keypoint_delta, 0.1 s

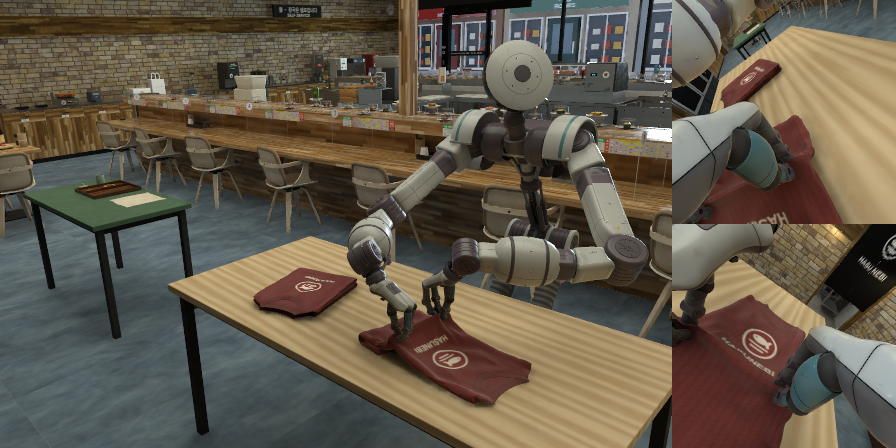R 165 826 1506, 3 100 -3, 69 -4 -72, 0, tips 22 42 154, 31 63 155, 5 62 154. L 300 825 1634, 3 100 -2, 69 -4 -72, 1, tips 22 -43 154, 30 -65 156, 9 -65 155. Base. Camera 909, -1 30 95, 100 4 0

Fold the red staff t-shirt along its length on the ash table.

R496492504501500499501500499t504543481i497473487m501488494 L496492504498500502504500496t505458481i498528486m499514493 B500500500
